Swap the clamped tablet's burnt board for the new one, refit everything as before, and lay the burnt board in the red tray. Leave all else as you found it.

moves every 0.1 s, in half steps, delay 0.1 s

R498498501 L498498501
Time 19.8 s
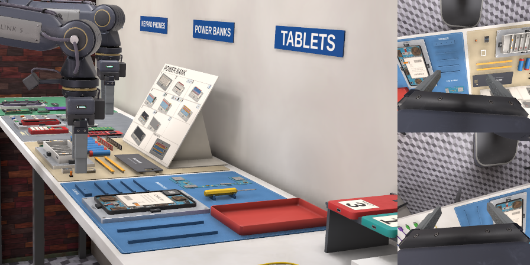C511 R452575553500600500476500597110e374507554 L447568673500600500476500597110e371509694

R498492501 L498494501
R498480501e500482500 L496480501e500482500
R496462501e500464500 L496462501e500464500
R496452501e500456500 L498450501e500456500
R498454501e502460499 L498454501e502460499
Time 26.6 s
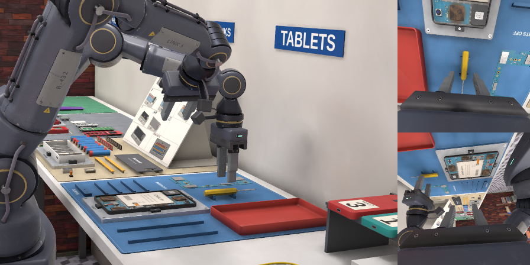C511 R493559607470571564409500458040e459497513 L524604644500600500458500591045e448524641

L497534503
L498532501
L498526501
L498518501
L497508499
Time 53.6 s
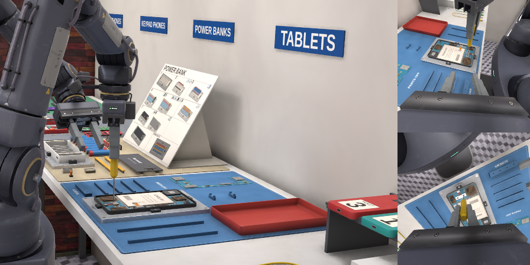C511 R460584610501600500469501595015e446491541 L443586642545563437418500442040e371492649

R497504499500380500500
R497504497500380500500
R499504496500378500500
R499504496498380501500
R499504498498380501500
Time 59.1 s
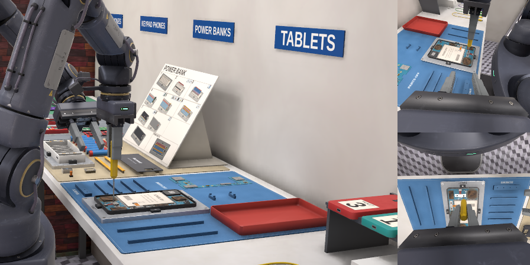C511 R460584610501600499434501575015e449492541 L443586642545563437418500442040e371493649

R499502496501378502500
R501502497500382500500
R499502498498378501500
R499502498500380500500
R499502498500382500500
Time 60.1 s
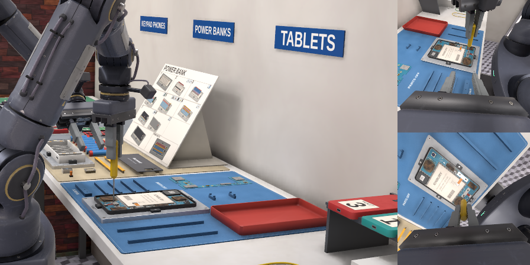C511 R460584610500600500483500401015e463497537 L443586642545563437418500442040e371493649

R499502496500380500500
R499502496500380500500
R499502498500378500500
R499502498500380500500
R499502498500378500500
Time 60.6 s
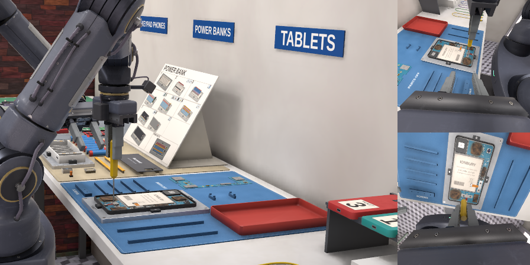C511 R460584610501600499581499441015e470502537 L443586642545563437418500442040e371493649

R499498498
R499492498501520502500
R499488498500582500500
R497492499502608499500
R497496499502614499500
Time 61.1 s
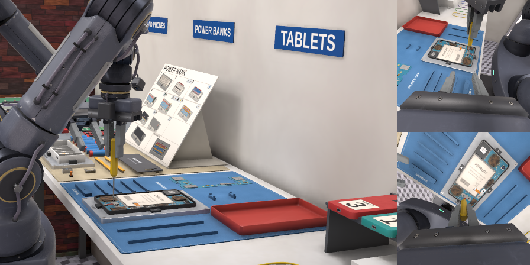C511 R460583610500600500581500442015e468501536 L443586642545563437418500442040e371493649

R499498498500616500500
R499498498499616498500
R499498498499618498500
R499498498502618499500
R499500498502618499500
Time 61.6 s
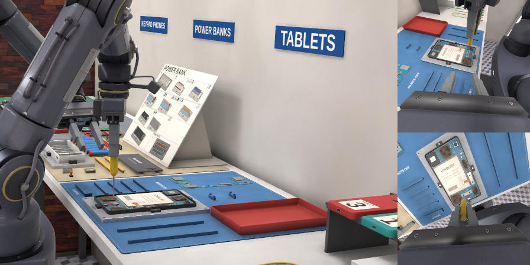C511 R460583610501600500485500401015e461496537 L443586642545563437418500442040e371493649

R499500498500618500500
R499498498500616500500
R499498498500620500500
R499498498500616500500
R499498498502616499500
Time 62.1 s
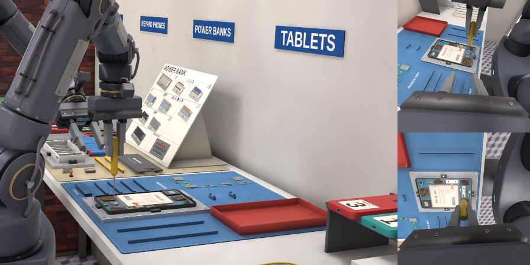C511 R460583610500600499404500471015e454494539 L443586642545563437418500442040e371493649

R499500498502616499500
R499500496500618500500
R499498496500616500500
R499498498500616500500
R499498498500620500500
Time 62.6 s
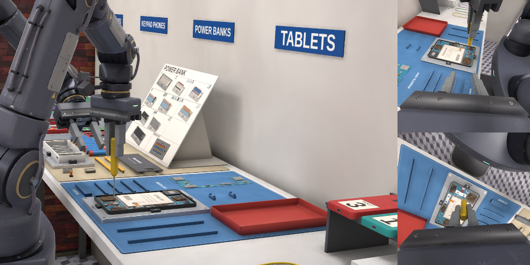C511 R460583610500600500431500572015e448492540 L443586642545563437418500442040e371493649

R497498499500592500500
R497498497501542497500
hold
R499498498500500500500
hold
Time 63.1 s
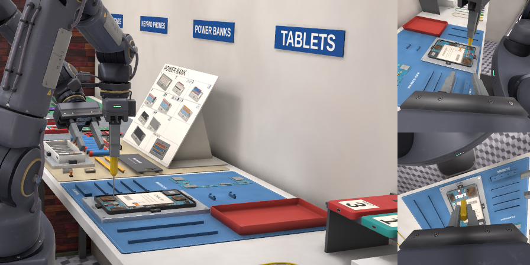C511 R460583610501600500477500597015e445491541 L443586642545563437418500442040e371493649

R499500498
hold
hold
R499500496
hold
R499498496
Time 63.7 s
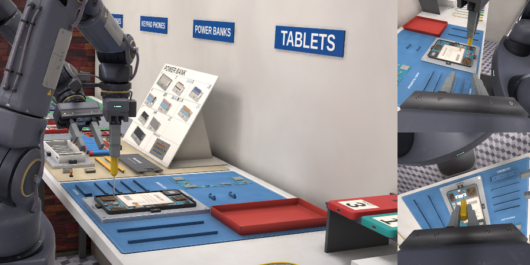C511 R460583610500600500477501597015e445491541 L443586642545563437418500442040e371493649

hold
hold
R499500498500532500500
R499500498502562499500
R497500499502572499500
R497502497500566500500
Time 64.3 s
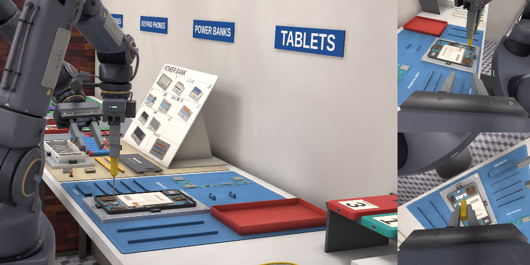C511 R460583610501600500506500600015e443491541 L443586642545563437418500442040e371493649

R499506498500542500500
R499506498500506500500
R499504498500456500500
R499504498500414500500
R499504498500394500500
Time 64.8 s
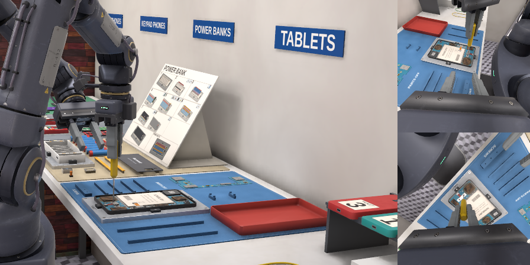C511 R460584610501600500510500600015e444491542 L443586642545563437418500442040e371492649

R499504498500390500500
R499504498500388500500
R499504496501388502500
R499504496501388502500
R499504496500392500500
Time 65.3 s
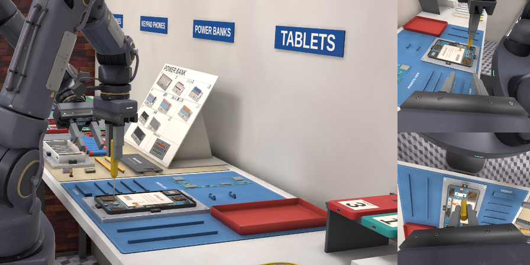C511 R460584610500600500415500552015e450492539 L443586642545563437418500442040e371493649

R497504499498392501500
R499504498498392501500
R499504496500390500500
R497504497500388500500
R497504497500392500500
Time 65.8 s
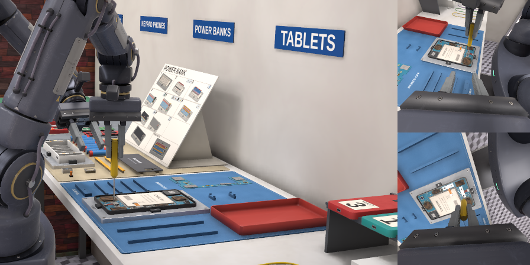C511 R460584610500600500407500464015e456495538 L443586642545563437418500442040e371493649

R499504496498390501500
R499504496498390501500
R499504496500390500500
R499504496500392500500
R499504496500388500500
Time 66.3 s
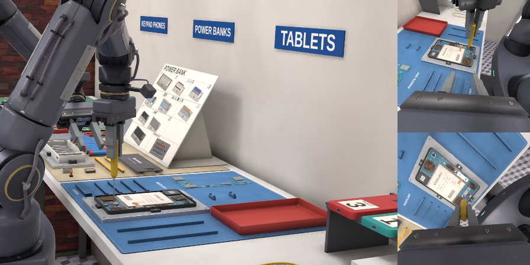C511 R460584610500600500481500402015e463497537 L443586642545563437418500442040e371493649

R499504496498390501500
R499504496498396501500
R499498496500434500500
R499492496
R499490496
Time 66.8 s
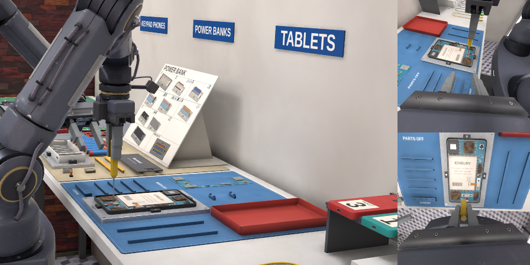C511 R460584610500600500556500417015e467500536 L443586642545563437418500442040e371493649

hold
hold
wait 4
R500498500
hold
hold
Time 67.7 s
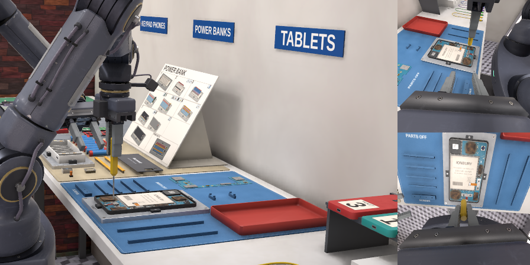C511 R460583610500600500557500418015e467500536 L443586642545563437418500442040e371493649

hold
R499496496500546500500
R499494496500594500500
R500494494500612500500
R501496491499612498500
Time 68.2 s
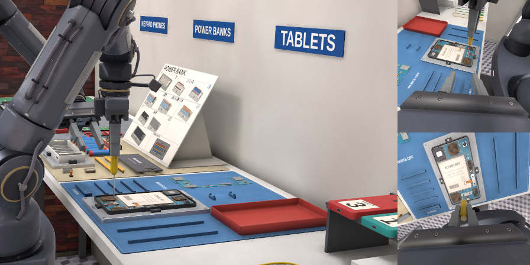C511 R460582610500600500503500400015e463498536 L443586642545563437418500442040e371493649

R505496490499612498500
R505496490500610500500
R504498488502612499500
R503500486502616499500
R503500486500614500500
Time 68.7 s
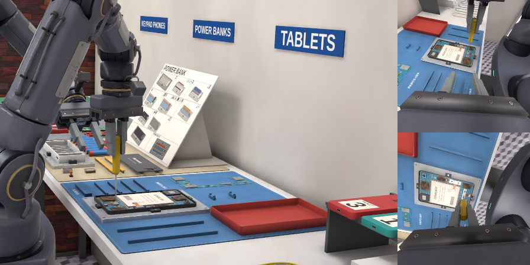C511 R462582607501600500414501449015e456494534 L443586642545563437418500442040e371493649

R504502488500612500500
R505502490500614500500
R503502490500616500500
R501504491500614500500
R500504494502606499500
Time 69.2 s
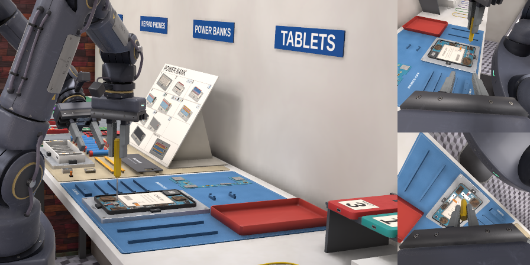C511 R463583605500600499414500552015e451492534 L443586642545563437418500442040e371493649

R500502496502564499500
R499500496500524500500
hold
R499498498
hold
hold
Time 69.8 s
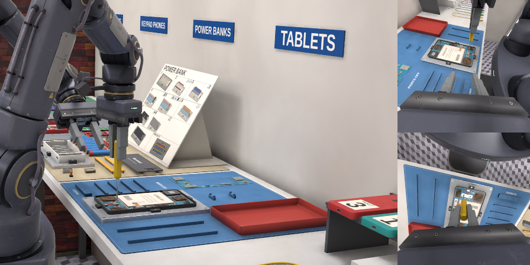C511 R463583604500600500433500574015e449492535 L443586642545563437418500442040e371493649

hold
R497502499500542500500
R497506499502576499500
R499510498502556499500
R499512496500518500500
R499508498500490500500
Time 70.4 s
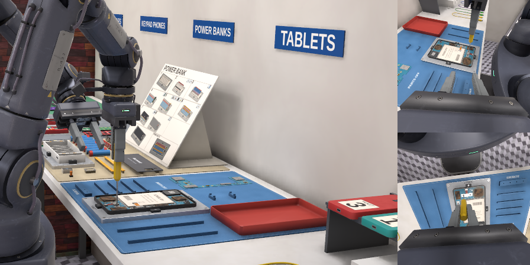C511 R463584604500600500464500593015e448491536 L443586642545563437418500442040e371492649

R499508498500470500500
R499508498500448500500 L499500498
R499510498500426500500
R499510498500406500500
R499508498500390500500
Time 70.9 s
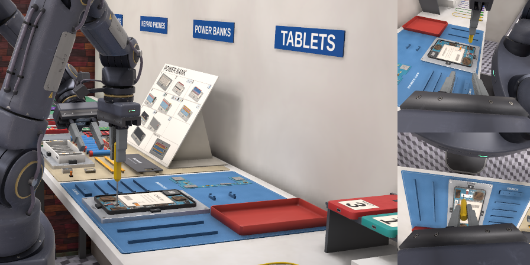C511 R463584604500600500428500569015e450492535 L442586642545563437418500442040e371493649

R499508498500384500500
R499508498500382500500
R499508498500382500500
R499508496500386500500
R499506496500384500500
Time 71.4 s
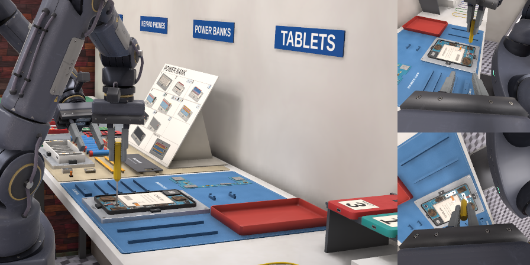C511 R463584604500600500404500470015e456494533 L443586642545563437418500442040e371493649

R499506496500384500500
R499506498500386500500
R499506498500382500500
R499506498502384499500
R499506498502384499500
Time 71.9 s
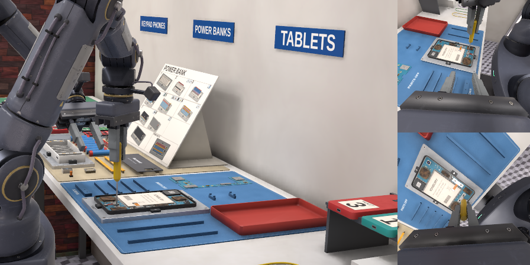C511 R463584604500600499492499400015e462497532 L443586642545563437418500442040e371493649

R499504498500386500500
R499504498500384500500
R499504498501382502500
R499504498501384502500
R499504498501382502500
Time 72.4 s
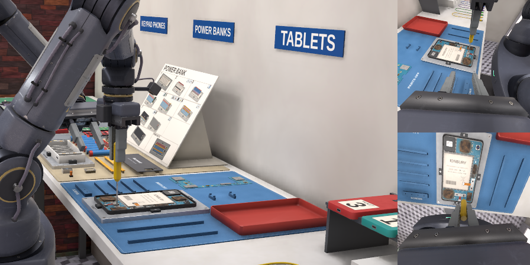C511 R463584604500600499577499436015e469501531 L443586642545563437418500442040e371493649

R499504498503400501500
R499498498503474501500
R497492499500556500500
R497490499500600500500
R497494499502612499500
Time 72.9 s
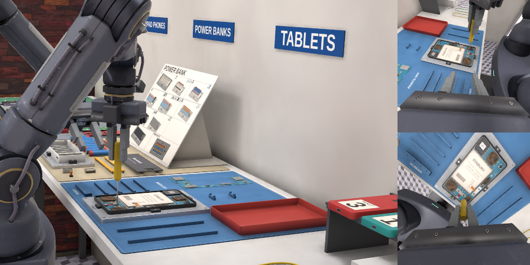C511 R463584604500600499588500453015e468500530 L443586642545563437418500442040e371493649

R499498498502616499500
R499500498500618500500
R498498501500618500500
R498498501500614500500
R499498498500618500500
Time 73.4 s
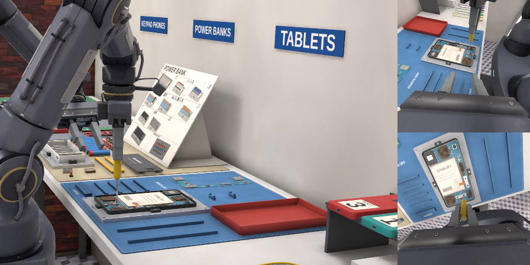C511 R463583604500600500498500400015e461496531 L443586642545563437418500442040e371493649

R499500498500618500500
R499500498500618500500
R499498498500618500500
R497498499500616500500
R499498498500618500500
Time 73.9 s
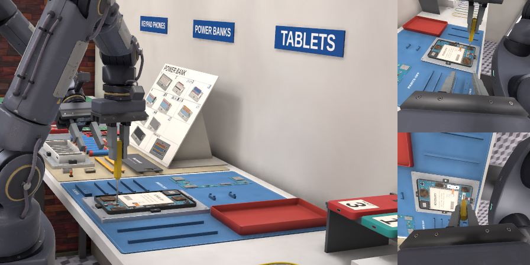C511 R463583604500600500410500457015e455494533 L443586642545563437418500442040e371493649

R499498498500620500500
R499500496500620500500
R499500496500618500500
R499498498500614500500
R497498499502618499500
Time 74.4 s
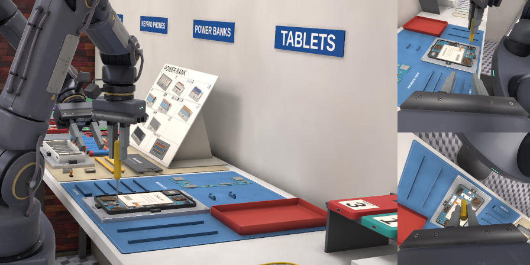C511 R463583604500600500422500563015e450492535 L443586642545563437418500442040e371493649

R499500498502610499500
R499498496500568500500
R499498498500522500500
R497498499500504500500
hold
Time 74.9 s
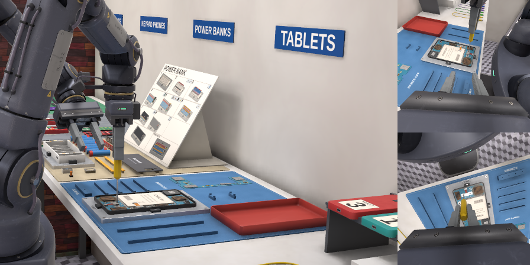C511 R463583604500600500476500597015e447491535 L443586642545563437418500442040e371493649

hold
R499502496500532500500
R499502496500564500500
R499502496500576500500
R499502498500570500500
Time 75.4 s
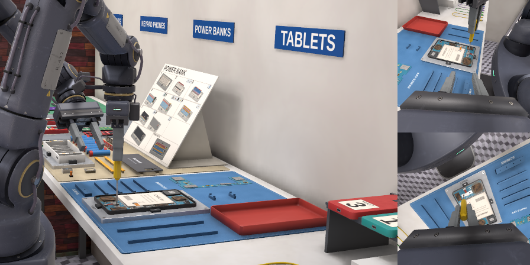C511 R463584604500600500507500600015e445491536 L443586642545563437418500442040e371493649

R499506498500542500500
R499506498501506497500
R499506498501452497500
R499506498500404500500
R500506500500384500500
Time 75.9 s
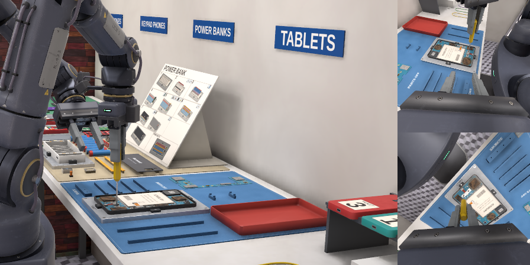C511 R463584604501600500508500600015e446491536 L442586642545563437418500442040e371492649

R500506500500382500500
R499506498500380500500
R499506498500380500500
R499506498500380500500
R499506498500380500500
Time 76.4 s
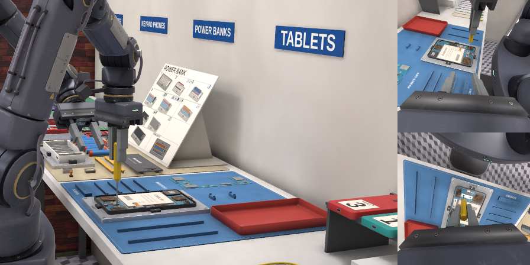C511 R463584604501600500415501552015e452492534 L443586642545563437418500442040e371493649

R499506498500378500500
R499506498500378500500
R499506498500378500500
R499506498500378500500
R499506498500382500500
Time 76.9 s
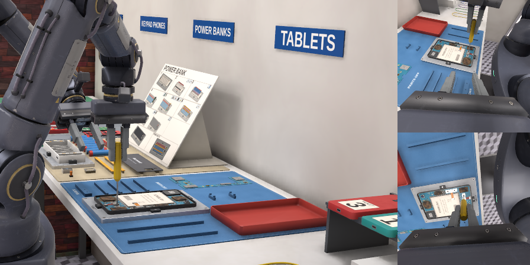C511 R463584604501600500417500445015e458495533 L443586642545563437418500442040e371493649

R499506498500382500500
R499506496500380500500
R499506496500378500500
R499506496500380500500
R499506498498378501500
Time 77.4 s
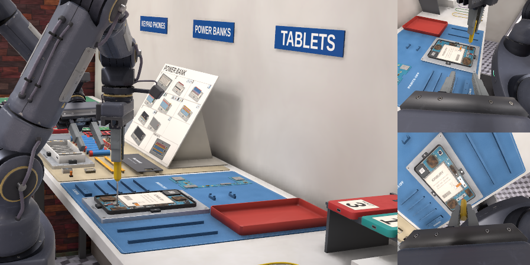C511 R463584604501600500513500401015e464498531 L443586642545563437418500442040e371493649

R499506498498380501500
R499506496501378502500
R500506496501378502500
R499504496500394500500
R499498498500470500500
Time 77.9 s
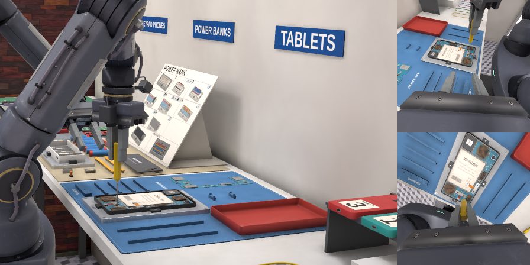C511 R463584604501600500594500466015e471503530 L443586642545563437418500442040e371493649

R499492498500554500500
R497492499500598500500
R497494499500614500500
R499498498500616500500
R499498498502616499500
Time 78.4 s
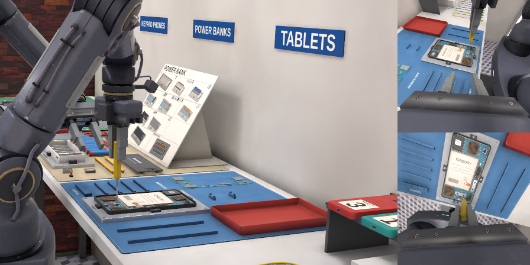C511 R463583604500600500555500417015e465499531 L443586642545563437418500442040e371493649

R499498498502616499500
R497498499500620500500
R499500498500616500500
R499500498500616500500
R499498498500616500500
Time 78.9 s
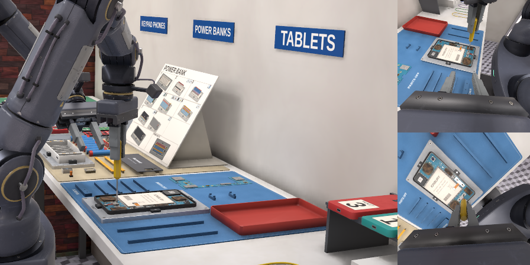C511 R463583604500600500450500413015e458495532 L443586642545563437418500442040e371493649

R499498498500620500500
R497498499500620500500
R499498498500616500500
R499498498500616500500
R499500498500620500500
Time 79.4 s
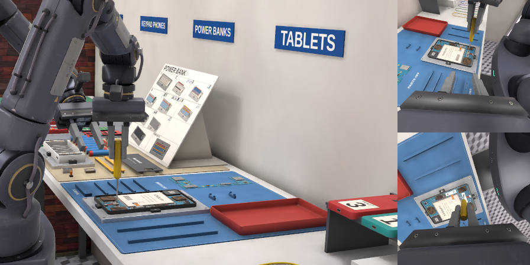C511 R463583604500600500400500506015e453493533 L443586642545563437418500442040e371493649

R499500498500618500500
R499498496502616499500
R499498496501618497500
R497500497500608500500
R497500499500568500500
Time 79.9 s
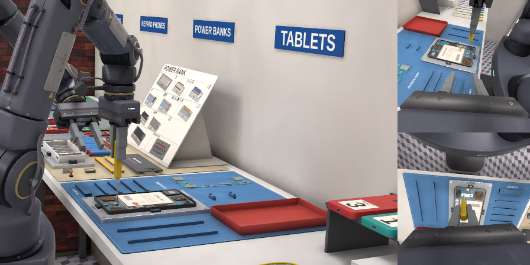C511 R463583604501600500461500592015e448491535 L443586642545563437418500442040e371493649

hold
R499498498500504500500
hold
R499498498500504500500
R499500498500524500500
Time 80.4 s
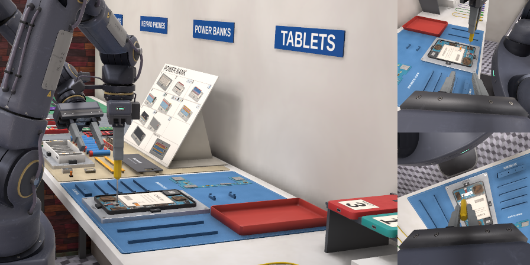C511 R463583604500600500481500598015e447491535 L443586642545563437418500442040e371493649

R499500496500548500500
R499502496502558499500
R497502499502554499500
R497504499500534500500
R499506498500502500500
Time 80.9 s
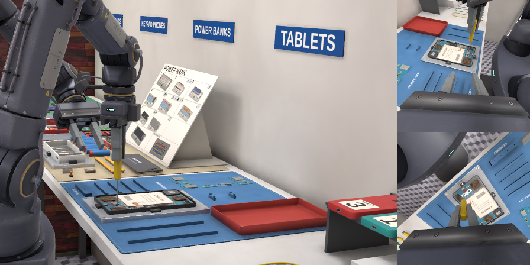C511 R463584604500600500524500597015e445491536 L443586642545563437418500442040e371493649

R499506498500452500500
R499504498500406500500
R499504498500384500500
R499504498500382500500
R497504499500378500500
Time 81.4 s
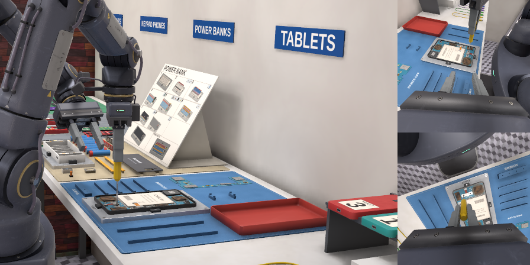C511 R463584604500600500458500591015e449492535 L443586642545563437418500442040e371493649

R497504499500380500500
R499504498500378500500
R499504498501378502500
R499504498500378500500
R499504498500378500500
